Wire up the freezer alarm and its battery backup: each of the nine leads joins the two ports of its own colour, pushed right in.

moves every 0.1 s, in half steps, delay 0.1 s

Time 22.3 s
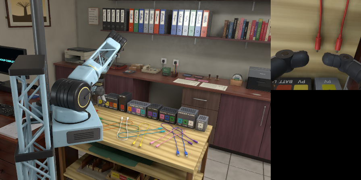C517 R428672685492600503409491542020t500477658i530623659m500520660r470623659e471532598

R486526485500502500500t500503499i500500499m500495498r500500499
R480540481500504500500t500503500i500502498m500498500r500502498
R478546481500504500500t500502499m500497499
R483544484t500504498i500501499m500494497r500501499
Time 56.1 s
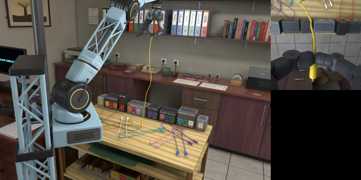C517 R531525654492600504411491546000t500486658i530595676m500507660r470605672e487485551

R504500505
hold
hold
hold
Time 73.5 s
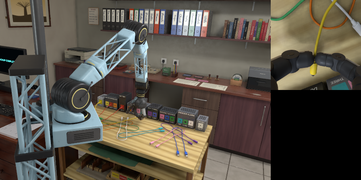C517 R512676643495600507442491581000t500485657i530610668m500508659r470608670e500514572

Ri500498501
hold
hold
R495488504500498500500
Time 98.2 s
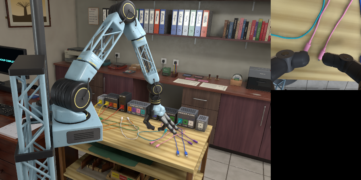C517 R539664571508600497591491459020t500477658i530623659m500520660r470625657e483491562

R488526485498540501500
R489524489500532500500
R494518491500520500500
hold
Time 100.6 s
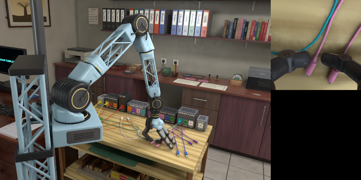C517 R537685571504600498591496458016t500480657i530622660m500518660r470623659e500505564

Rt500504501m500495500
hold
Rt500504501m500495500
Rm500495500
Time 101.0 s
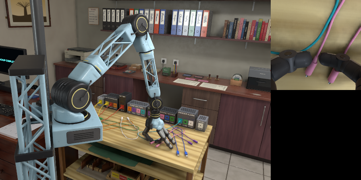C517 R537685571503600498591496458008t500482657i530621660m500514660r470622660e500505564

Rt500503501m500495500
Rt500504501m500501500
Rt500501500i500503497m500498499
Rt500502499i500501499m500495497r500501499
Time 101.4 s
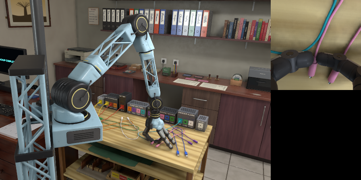C517 R537685571503600498591496458003t500485658i530621660m500511660r470622660e500505564

Rt500503498i500497503m500491496r500496503
R501500498i500494505r500492506
R501492498i500492506r500492506
R501482498t500502499m500496498
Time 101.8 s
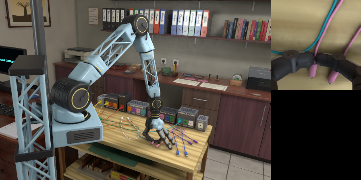C517 R537685571504600498591496458000t500485657i530616664m500509659r470613666e500505564

R500472500i500498501r500501499
R500464500r500505496
R500458500i500499500
R500464500i500497502r500507495
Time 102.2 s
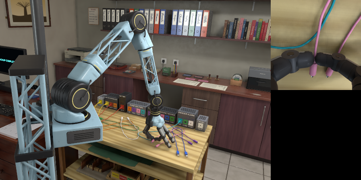C517 R537679571504600498591496458000t500485657i530612667m500509659r470608670e495500563

R500480500i500495503r500506496
Rt500502500i500495503m500497499
R500500500i500497502
hold
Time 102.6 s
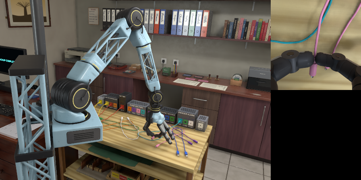C517 R537675571504600498591496458000t500485657i530608670m500509660r470613667e493498562

Rr500501499
R500500500500498500500
R502492506500490500500
R503484510500478500500
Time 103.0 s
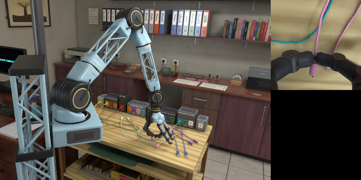C517 R537675571504600498591496459000t500485658i530607671m500509660r470612668e493498562

R502478516500468500500
R503478518500462500500t500503499m500495498
R504478524499454498500i500498501m500495497r500502498
R506478529499448498500
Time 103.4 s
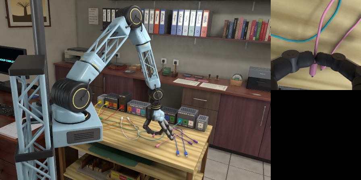C517 R538671574504600499598495481000t500485658i530607671m500509660r470611668e492495560

R505478534498444499500t500503498m500495497
R505482534498442501500r500505496
R506486536500442500500i500501499r500507495
R508488537499444498500i500502499
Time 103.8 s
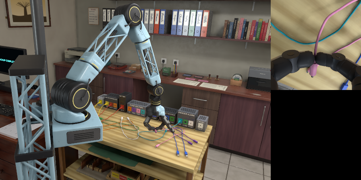C517 R539667581505600500597495522000t500486658i530605671m500509660r470607671e492493558

R506488538499444498500
R505490540501442498500
R507494540502442499500
R508496537500444500500
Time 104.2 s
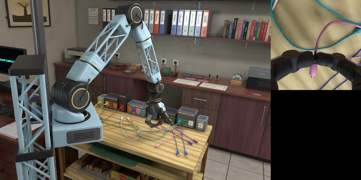C517 R540665589506600502583494556000t500486658i530607670m500509660r470611668e493493556

R507496540500444500500i500501499r500504497
R505498540501444498500
R506498538502444499500
R506500538502442499500
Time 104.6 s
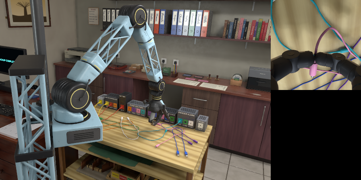C517 R542664597505600505553493584000t500486658i530607670m500509660r470612667e498494554

R507500540502442499500
R507502540502442499500
R507502540502444499500
R509504539502444499500
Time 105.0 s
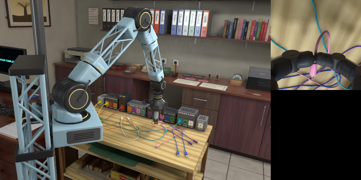C517 R543664605503600507514492599000t500486658i530608669m500509660r470613667e504497551

R509504539502444499500
R509504539502442499500e531526493
R506508538502442499500e531528493
R509508539502444499500
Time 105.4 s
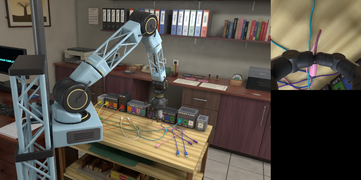C517 R545665614499600509468491594000t500486658i530608669m500509660r470613667e512503549

R508510537502444499500
R510510537502444499500
R508512537502444501500
R510512535502446501500
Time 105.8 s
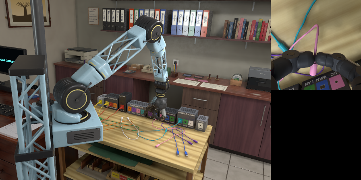C517 R546667622496600509433491574000t500486657i530608669m500509660r470613667e521511547

R508514531502452499500
R506514529502460499500
R506516529502470499500
R512518528502478499500
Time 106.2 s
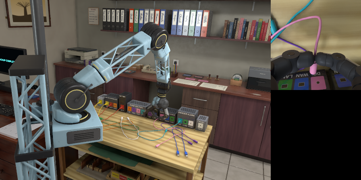C517 R548670629493599508413490548000t500486657i530608669m500508660r470613667e526520547

R509518526500488500500
R506514523500496500500
R504510514
hold
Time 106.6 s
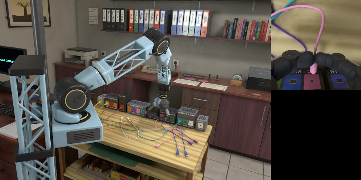C517 R550674634492599507409490541000t500486657i530608669m500508660r470613667e528525550

hold
hold
R507492511501498502500i500503498r500504497
R514486519499498502500i500505497r500505496
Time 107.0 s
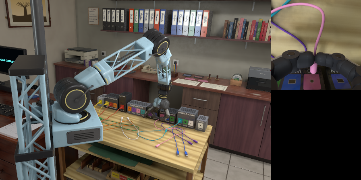C517 R550673635492599508409489540000t500486657i530608669m500508660r470613667e528525550

R514494519i500506496r500506495
R506504515i500505496
R505510511i500504497
R507508511500500500500
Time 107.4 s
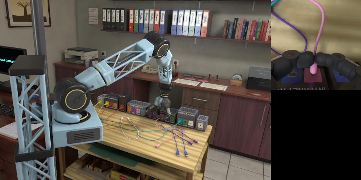C517 R552673638491599507409489540000t500486657i530614665m500508660r470616665e528528551

R505506509498498501500i500502499r500504496
R503502510498496501500m500495498
R503500510498496501500t500504498m500494497r500504497
R503500510497496503500i500498501m500493497
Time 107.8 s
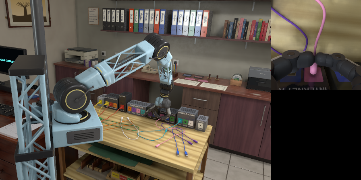C517 R553674639490599505408489538000t500486658i530617664m500508660r470615665e529531553

R503500512
R504500514498498501500t500505497i500498502m500492495r500501499
R502498514
R504500515t500507496i500497502m500490494r500499501
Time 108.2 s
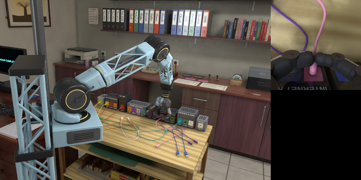C517 R553675641489599503408489537000t500486658i530615665m500508660r470618663e529533555

R504498515i500500499r500498502
R507498517i500501499m500489493
R508498521t500508496i500498501m500488493r500498501
R508498523
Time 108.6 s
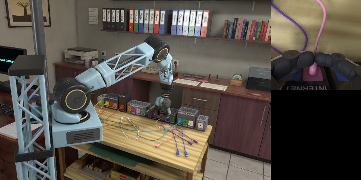C517 R553675641489599502408489538000t500486658i530614665m500508660r470616664e529534555

R509498525t500509495i500495503m500487492r500498501
Ri500497502m500486491r500495503
Rt500509495i500497502m500485491r500493504
R509498525502498499500t500510494i500497502m500484490r500493504
hold
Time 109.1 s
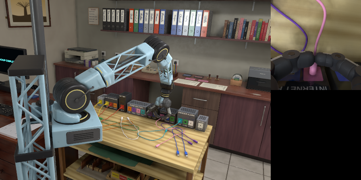C517 R553675641489599502408489538000t500486658i530609668m500508660r470611667e529534555

R508498523t500508496m500487493
R504498515t500503499i500501500m500495498r500501500
R502498508t500499500i500501499m500501500r500502499
R499498504
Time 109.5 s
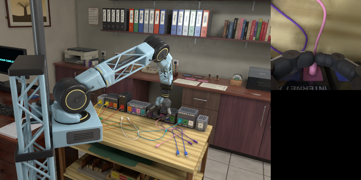C517 R553675641489599503408489537000t500486658i530608669m500508660r470609668e529533555

R498498501t500499500
R498496501t500498500m500502500
R499496498t500496500m500504500
R501498498t500492500i500506497m500509500r500505497
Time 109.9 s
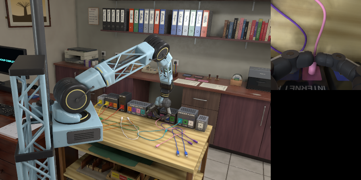C517 R553674641489599503408489537003t500484658i530608669m500510660r470610668e529532555

Ri500510494r500510493
Rt500497500i500511492m500505500r500511492
R498498501t500501500i500509493r500509493
Ri500506494r500506495
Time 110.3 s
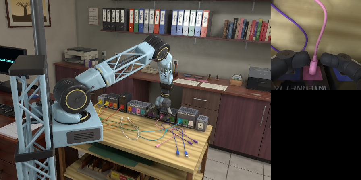C517 R553674641489599503408489537016t500478658i530620661m500517660r470621660e529532554

Ri500504496
Rr500502498
R498500501i500502498
Ri500501499
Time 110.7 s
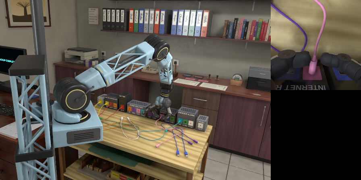C517 R553674641489599503408489537014t500480658i530624657m500517660r470624657e529532554

hold
hold
R499490498
R497480497t500499500m500502500
R496466493t500497500m500503500
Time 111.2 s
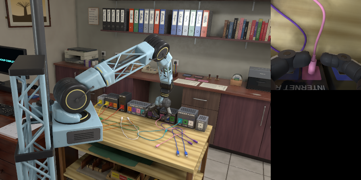C517 R553673641489599503408489537014t500480658i530624657m500517660r470624657e528531554

R499460488500504500500
R507458479500512500500
R512460470500520500500
R520466466499530498500
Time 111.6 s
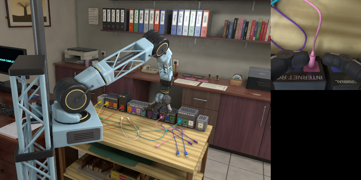C517 R553666638489599504409489540019t500477658i530624657m500520660r470624657e527525551

R523474463499540498500
R530482457498548499500
R538486448498552499500
R540490441498556499500
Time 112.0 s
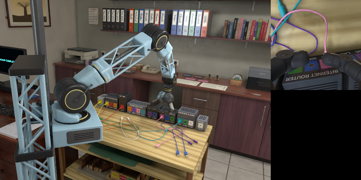C517 R557661631492600506423490563020t500477658i530624657m500520660r470624657e525517546

R537494438499556498500
R532496429499556498500
R530498421498556499500
R530500419498558499500
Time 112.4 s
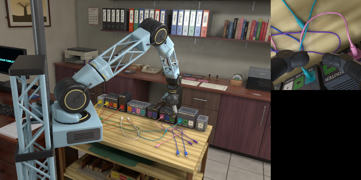C517 R566659616496600507459492591020t500477658i530624657m500520660r470624657e522508540

R531500423498558501500
R535500430496556501500
R541500439496556501500
R544500449496556499500
